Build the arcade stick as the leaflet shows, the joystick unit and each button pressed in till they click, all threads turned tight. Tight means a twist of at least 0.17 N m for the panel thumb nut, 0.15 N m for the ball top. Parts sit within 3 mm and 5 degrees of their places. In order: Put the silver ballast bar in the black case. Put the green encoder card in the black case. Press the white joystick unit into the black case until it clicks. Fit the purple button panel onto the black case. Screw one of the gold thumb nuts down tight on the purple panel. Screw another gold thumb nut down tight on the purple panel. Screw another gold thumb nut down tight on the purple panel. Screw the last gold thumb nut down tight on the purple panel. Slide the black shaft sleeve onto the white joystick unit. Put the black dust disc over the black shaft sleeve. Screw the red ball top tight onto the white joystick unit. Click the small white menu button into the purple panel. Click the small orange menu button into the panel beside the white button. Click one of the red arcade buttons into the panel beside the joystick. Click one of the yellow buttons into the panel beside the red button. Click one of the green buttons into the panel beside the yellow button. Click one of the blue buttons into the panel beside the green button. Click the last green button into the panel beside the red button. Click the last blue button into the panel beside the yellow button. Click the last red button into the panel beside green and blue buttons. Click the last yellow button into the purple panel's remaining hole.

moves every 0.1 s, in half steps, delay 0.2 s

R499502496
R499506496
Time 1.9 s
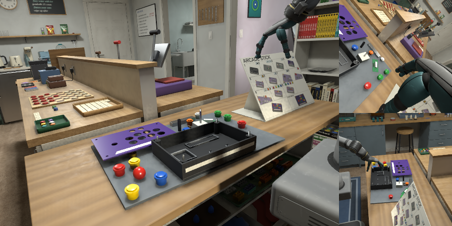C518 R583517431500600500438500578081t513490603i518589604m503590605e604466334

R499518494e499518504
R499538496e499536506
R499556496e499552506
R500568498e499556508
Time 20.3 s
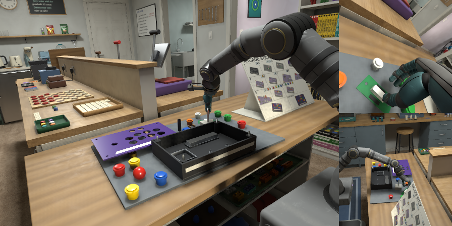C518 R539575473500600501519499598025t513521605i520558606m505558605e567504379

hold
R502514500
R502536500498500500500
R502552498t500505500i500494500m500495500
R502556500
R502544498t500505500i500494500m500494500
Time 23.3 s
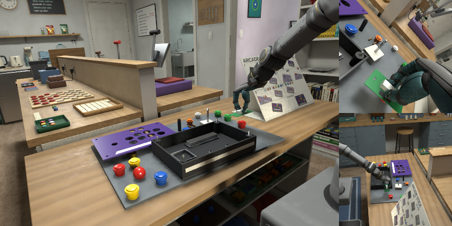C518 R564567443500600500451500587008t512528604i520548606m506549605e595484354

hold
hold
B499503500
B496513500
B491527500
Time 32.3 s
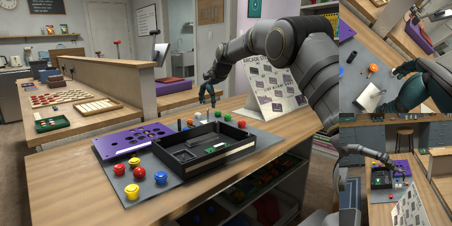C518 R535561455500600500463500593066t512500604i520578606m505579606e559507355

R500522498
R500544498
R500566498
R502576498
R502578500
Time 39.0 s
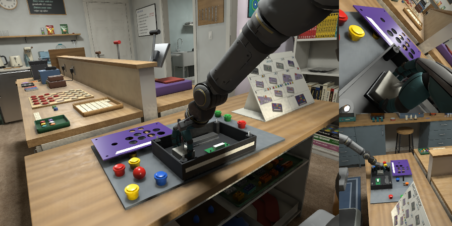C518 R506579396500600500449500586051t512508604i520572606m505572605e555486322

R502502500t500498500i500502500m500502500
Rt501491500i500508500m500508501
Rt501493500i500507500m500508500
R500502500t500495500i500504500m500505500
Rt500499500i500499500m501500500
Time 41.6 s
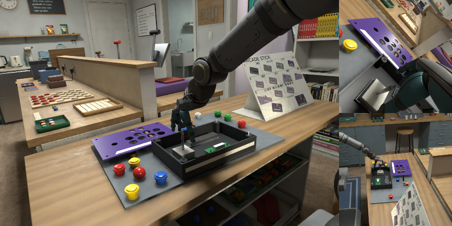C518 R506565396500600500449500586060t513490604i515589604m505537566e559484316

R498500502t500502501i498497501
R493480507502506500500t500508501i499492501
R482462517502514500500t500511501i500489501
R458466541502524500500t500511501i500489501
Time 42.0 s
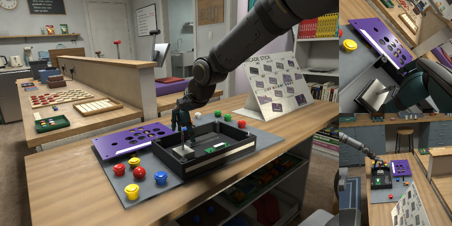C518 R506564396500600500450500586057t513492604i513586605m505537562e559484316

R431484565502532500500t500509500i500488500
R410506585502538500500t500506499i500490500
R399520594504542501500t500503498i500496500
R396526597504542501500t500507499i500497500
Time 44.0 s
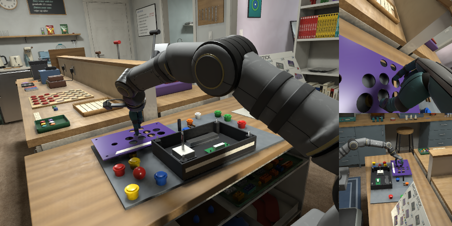C518 R466573429501600504500496600028t513511604i513567605m505537563e520514343

hold
hold
hold
R502524498
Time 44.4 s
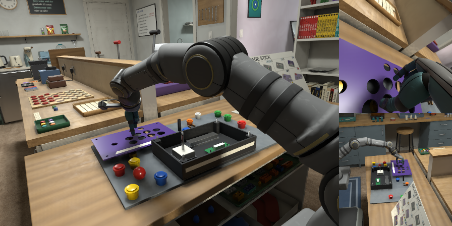C518 R465573429500600504500496600028t513511604i513567605m505537563e519514344

R502544498t500503500i500497500
R502556498498500500500t500508500i500492500
R502552498t500512500i500488500
R502536498t500511500i500488500
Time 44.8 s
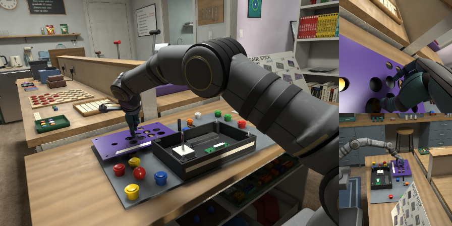C518 R465576429501600504500496600026t513512604i513566605m505537563e519514344

Rt500501500i500498500
Rt501504499i501495499m500500498
Rt501510497i501489496m500500497
hold
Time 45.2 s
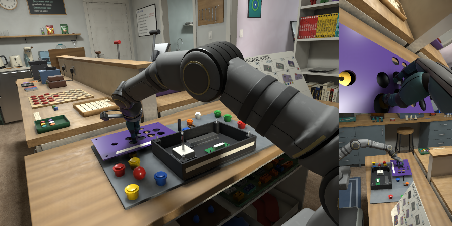C518 R465581429500600504500496600015t513520605i513558606m506537562e518516344

Rt501512497i501487496m500500497
Rt501508499i501493499m500500497
Rt501506499i501495499
Rm500500497
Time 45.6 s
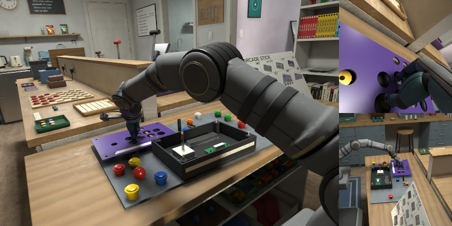C518 R465582429500600504500496600013t512521604i512556605m506537559e518516344

R502502502i501494499
Rm500500497
R502500502
hold
hold
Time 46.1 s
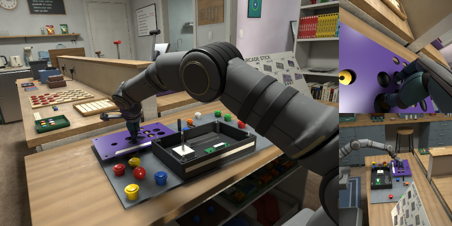C518 R465582429500600504500496600013t513521604i513556605m506537554e518516344

R502476502
R504448499
R512416496500500502500t501507498i501493498m500501500
R527398490501500504500t501509498i501491498m500501499
R553404478501500506500t501510498i501490498
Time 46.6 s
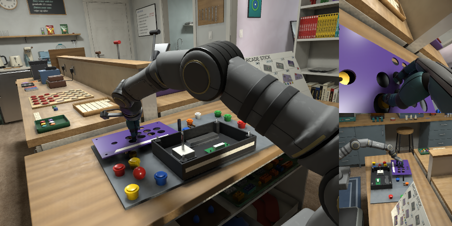C518 R465577429501600504500496600014t513521604i513557605m506537554e519513343

R580420467t501512497i502489497
R603444460499500506500t501513497i502487496
R614462454499500506500t501514496i502485495
R620474453499500506500
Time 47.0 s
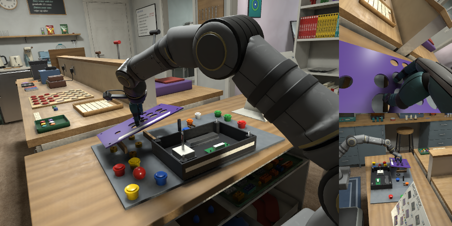C518 R473563425498600504500496600013t513521604i513556605m506538553e528500337

R622478451t501515496m500500499
R622480451499500504500
R622482451499500504500
R622482451499500506500
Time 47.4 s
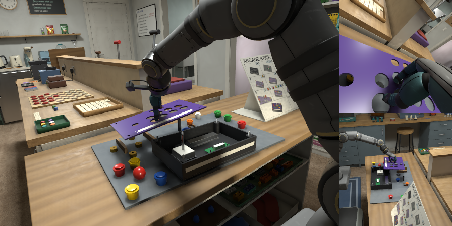C518 R492558418494600505500495600013t513521604i512556605m506538553e541489327

R620482451499500506500
R614486454499498506500
R605496458
R580516469499500504500
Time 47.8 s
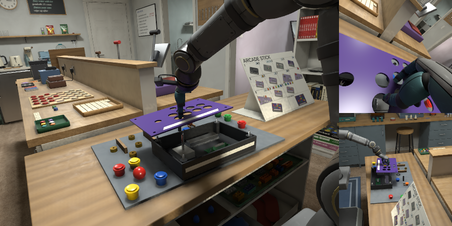C518 R511555410491599504500496600013t513521604i512556605m506538552e554484316

R552532480
R525532490
hold
hold
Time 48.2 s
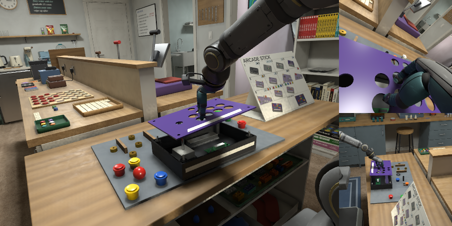C518 R523557405489599504500496600013t512521604i512556605m506538552e559483311

hold
hold
hold
hold
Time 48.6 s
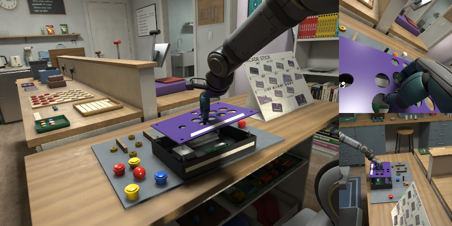C518 R523558405489599504500496600013t512521604i512556605m506538552e559483311

R498502502
hold
hold
hold
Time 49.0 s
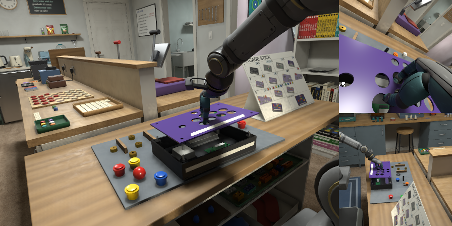C518 R523558405489599504500496600013t512521604i512556605m506538552e559483311

hold
R500512500500496510500
R502520502499494520500
R503534504499496520500
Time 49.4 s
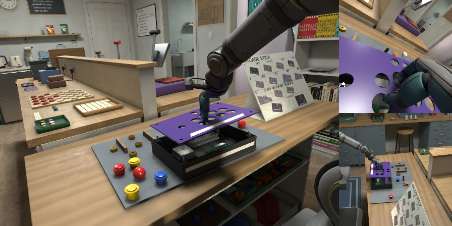C518 R523558405489599504500496600013t512521604i512556605m506538552e559483311

R503542504
R502548502501500506500
R502544502
R502532502
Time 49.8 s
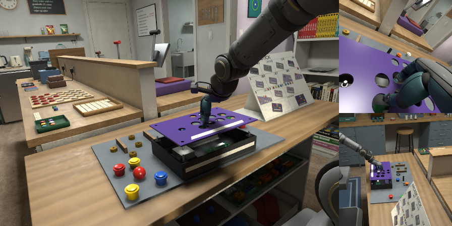C518 R523563405479598503498497600013t512521604i512556605m506538552e558483313

hold
hold
hold
hold
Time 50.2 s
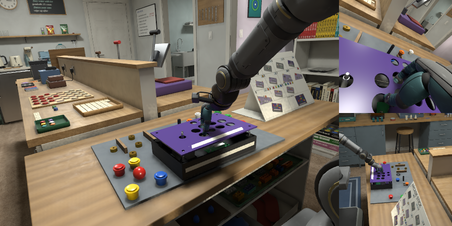C518 R523568406479598503498496600013t512521604i512556605m506538552e556483315

R500510502
R500516502500500498500
R500520502
R500520502
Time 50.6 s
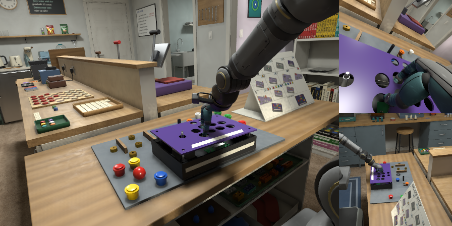C518 R523569406479598503498496600013t512521604i512556605m506538552e556483315

hold
hold
hold
hold
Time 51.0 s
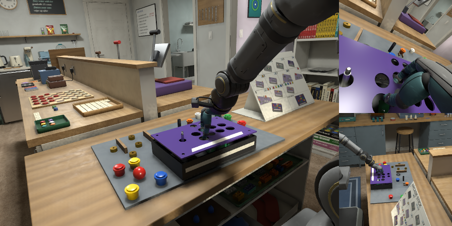C518 R523571406480598503498496600013t512521604i512556605m506538552e555484317

R502512500
R502522500t501511497i502489497
R500524500t500504499i500496499
R500516502t500499500i500501500
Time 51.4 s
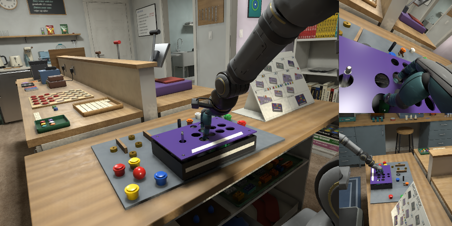C518 R523572406480598503498496600013t512521604i512556605m506538552e555484317

Rt500499500i500501500
Rt500498500i500502500
Rt500498500i500502500
Rt500495500i500506500m500500502
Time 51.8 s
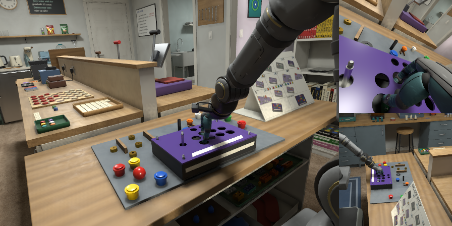C518 R523574406480598503498496600016t512519604i512558605m506538552e554484318

Rt500491500i500509500m500499505
Rt500493500i500507500
Rt500497500m500500505
Rm500500505
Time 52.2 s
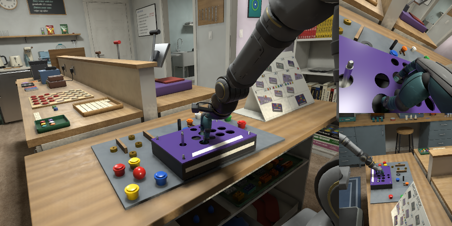C518 R523574406480598503498496600027t512512604i512565605m506537556e554484318

Rm500500505
hold
hold
hold
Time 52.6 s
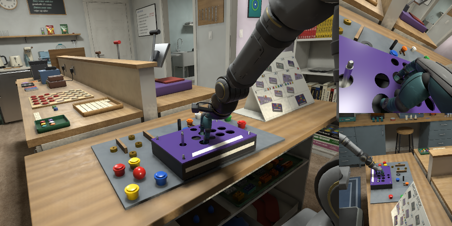C518 R523574406480598503498496600027t512512604i512566605m506537562e554484318

hold
R500488502
R500476502
R500468502
R502472500
R502482500
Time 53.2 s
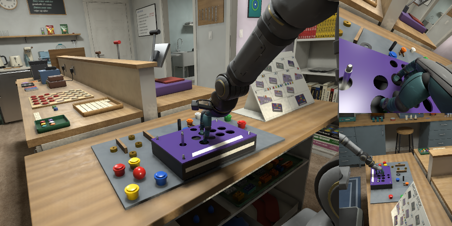C518 R523571406480598503498496600027t512512604i512566605m506537562e555484317

hold
R500498502
hold
hold
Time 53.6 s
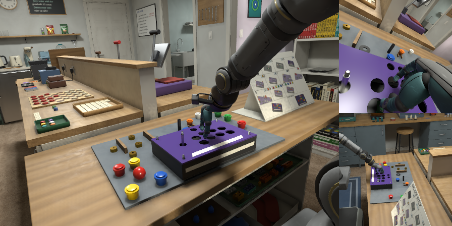C518 R523568405480598503498496600027t512512604i512566605m506537562e556483315

hold
Ri501501500
Rt500495501i502507501m499500510
Rt500487501i504513501m498511529
Rt501481499i505519499m499537540
Rt501483498i505516498m500549532
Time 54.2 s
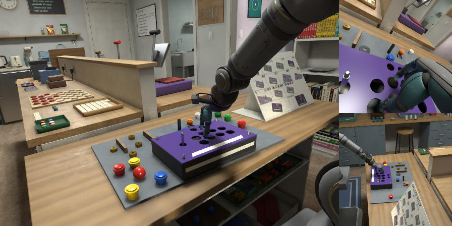C518 R523568406480598503498496600031t512509605i513570606m505536568e556483315

Ri504510498m501541515
Rt500494499m502524502
hold
hold
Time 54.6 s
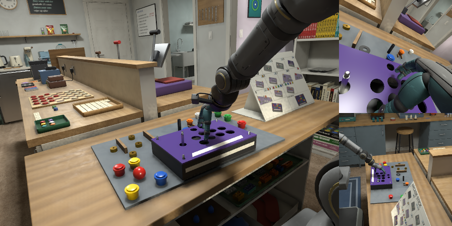C518 R523568406480598503498496600081t513490603i519589604m505585606e556483315

hold
R496476503500496498500t500505501i500491501m500494500
R487452506499492496500t500511501i500486501m500488500
R460438516501484494500t500513501i500486501m500487500
R433446525501478492500t500513500i500488500m500488500
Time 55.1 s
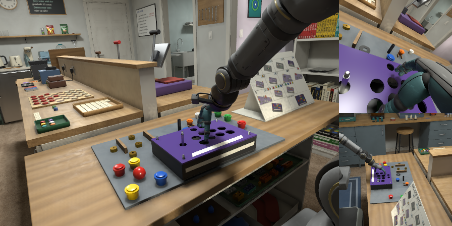C518 R523567406480598503497496600081t513492604i520584605m506586605e557483314

R404468535500474490500t500512500i500488500m500488500
R387494542500472488500t500512500i500490500m500488500
R375512546500472488500t500504500i500499500m500498500
R372522546500472490500t500509500i500498500m500497500
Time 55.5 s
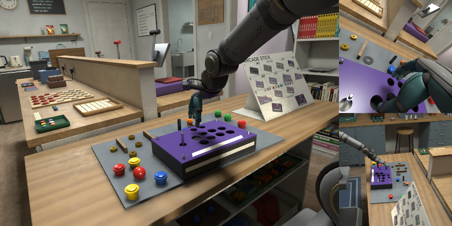C518 R515559409484599502488496599053t513506604i520569605m506572605e555484316

R372524546500472490500t500503500i500498500m500497500
R372526546502470490500t500504500
R372526548502470490500t500503500i500497500
R375530546502472490500t500501500i500499500
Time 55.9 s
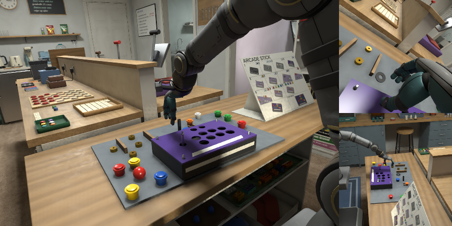C518 R493561417491600499471498596037t513515605i520564606m506565605e541490330

R389546541503474491500m500499500
R408560532503476491500
R439568522501482496500
R466564513502488498500
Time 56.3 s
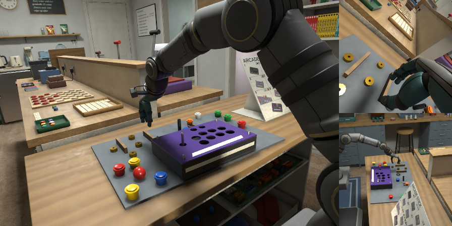C518 R474566423498600499456500590034t513516605i520563606m506563605e531501340

R487546506
R496528503502496500500
R500512502
hold
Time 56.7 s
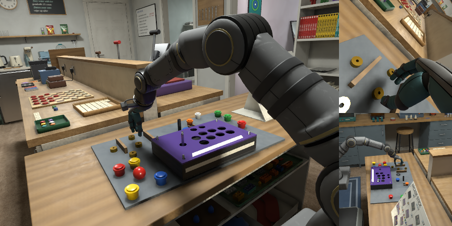C518 R468574425500600499450500587034t513516605i520563606m506563605e528506344

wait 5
R502500500
hold
hold
hold
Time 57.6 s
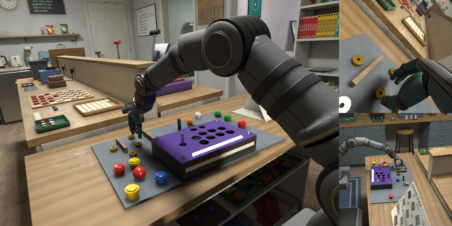C518 R468575426500600500450500586034t513516605i520563606m506563605e528506344

R502526500
R502548500t500503500i500497500m500497500
R502562500t500508500i500491500m500492500
R502556500t500504500i500496500m500496500
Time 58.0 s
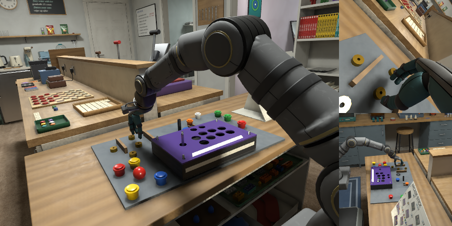C518 R468578425500600500450500586034t513516605i520562606m506562605e527507344

R502540500t500506499i500497499m500498499
Rt500501500i500497500m500498500
Rt500504500i500495500m500496500
Rt500498500
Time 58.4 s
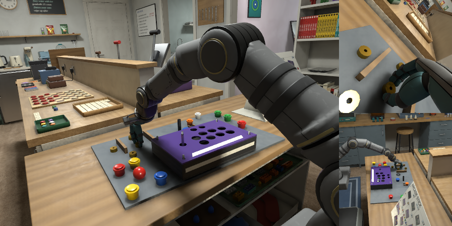C518 R468585425500600500450500586023t513522604i520557605m506558605e526509345

Ri500501500m500495500
Rt500504499i500498499m500499500
Rt501510498i500496499m500499499
hold
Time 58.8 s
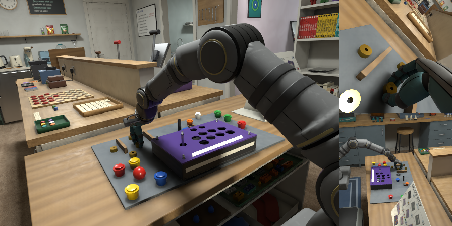C518 R468585425500600500450500586021t513520604i520555606m506554605e526509345

R502486502t500506499i500497499m500500499
R502458502t500506499m500499499
R518428497500498500500t500507498i499496498m499497499
R545406491500494500500i499496499
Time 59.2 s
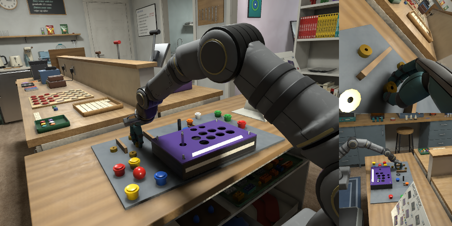C518 R468583425500600500450500586019t513523604i521554605m506556605e526508345

R584410483500488500500t501507498i499495499
R620430475500482500500t501508498m500497499
R645452469500476500500t501509498i499494499m500496499
R659468465498472500500t502510498i499493498
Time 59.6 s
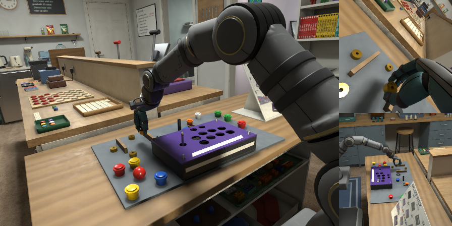C518 R478570424500600500445500584019t513524604i520554605m505555605e536499341

R663474465498466498500
R665478464500458498500
R665480464500448500500
R665480466500438500500
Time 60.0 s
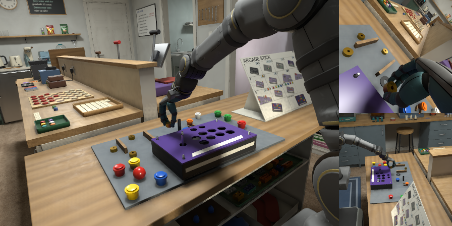C518 R503564418500600500432500573018t513524604i520554605m505554605e553490335

R659480467498430500500
R653480468498422500500
R647480469498418502500
R643482472498416502500
